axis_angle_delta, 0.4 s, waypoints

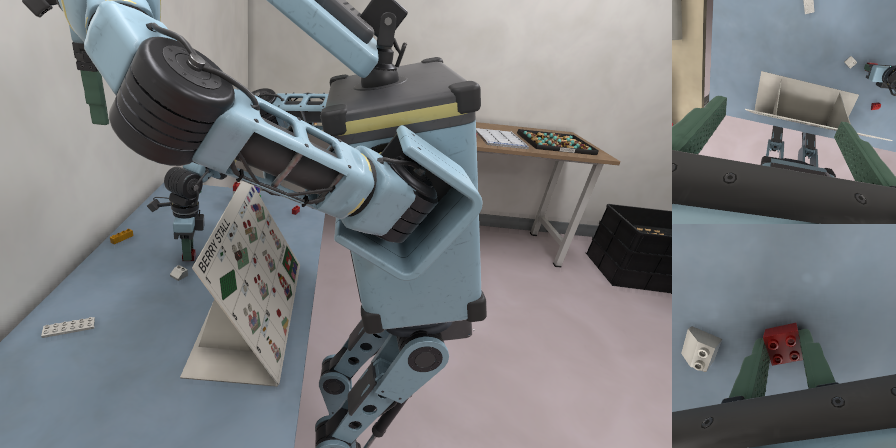R 507 -156 20, 1 0 -100, 18 -98 0, 31. L 465 180 501, 0 0 -100, 2 -100 0, 110. Base. Camera 126 827 681, -1 -88 -47, -99 -3 9

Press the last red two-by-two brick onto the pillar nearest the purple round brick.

right position: 0.0 -0.1 0.9; rotation: 0.25 -0.22 -0.94 0.5; gripper: 0.0
left position: 0.0 0.0 0.0; rotation: -0.05 0.99 -0.16 0.2
base: 0.0 0.0 0.0
